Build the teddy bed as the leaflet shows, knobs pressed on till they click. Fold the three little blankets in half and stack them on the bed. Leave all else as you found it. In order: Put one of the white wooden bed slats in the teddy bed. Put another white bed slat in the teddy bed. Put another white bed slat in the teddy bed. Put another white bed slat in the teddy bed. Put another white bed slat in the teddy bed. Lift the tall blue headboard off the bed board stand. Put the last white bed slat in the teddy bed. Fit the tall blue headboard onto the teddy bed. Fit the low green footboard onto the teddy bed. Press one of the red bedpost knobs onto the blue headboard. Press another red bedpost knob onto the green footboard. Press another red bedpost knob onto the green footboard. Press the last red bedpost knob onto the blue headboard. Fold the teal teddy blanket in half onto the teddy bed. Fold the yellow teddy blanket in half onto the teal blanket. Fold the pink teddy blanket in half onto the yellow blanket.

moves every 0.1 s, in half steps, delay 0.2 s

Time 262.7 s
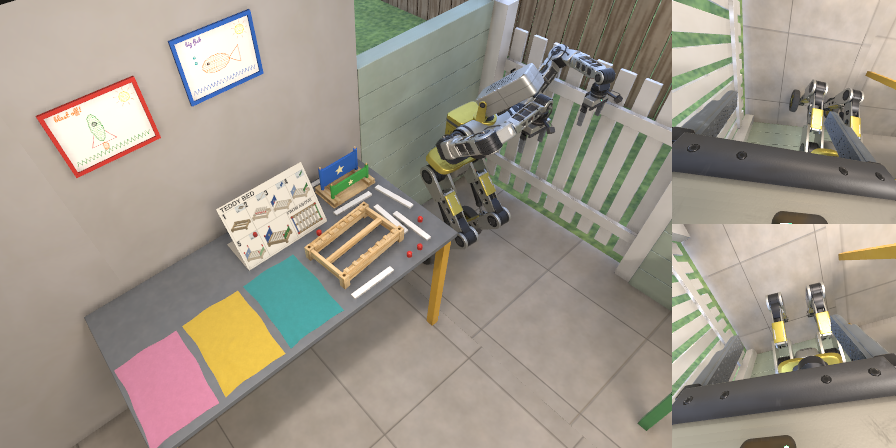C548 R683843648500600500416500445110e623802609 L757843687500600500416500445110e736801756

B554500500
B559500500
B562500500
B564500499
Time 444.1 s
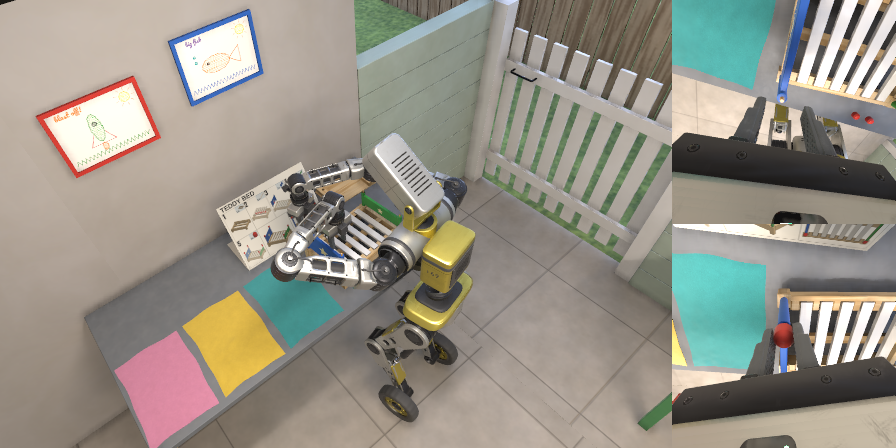C548 R440848557500600500554500584023e510795576 L474837522500600500572500569045e439782459

R500508500
R500508500
R500504500
hold
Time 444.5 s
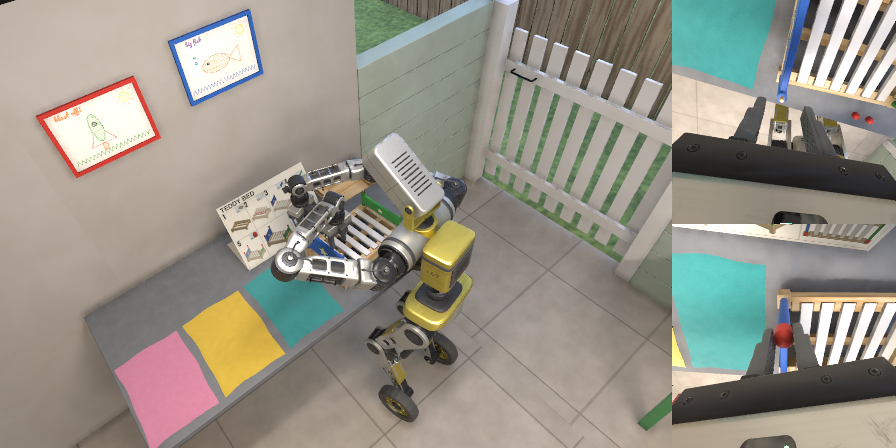C548 R440850557500600500554500584023e510796576 L474837522500600500572500569045e439782459

hold
R500502500
R500504500
R500506500
R500506500
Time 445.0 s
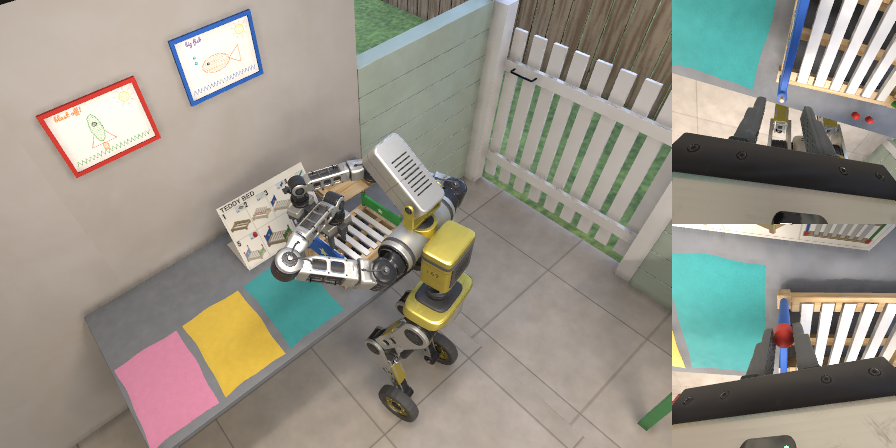C548 R440851557500600500554500584023e510797576 L474837522500600500572500569045e439782459

R500504500
R500506500
R500508500
R500510500
R500512500
R500514500
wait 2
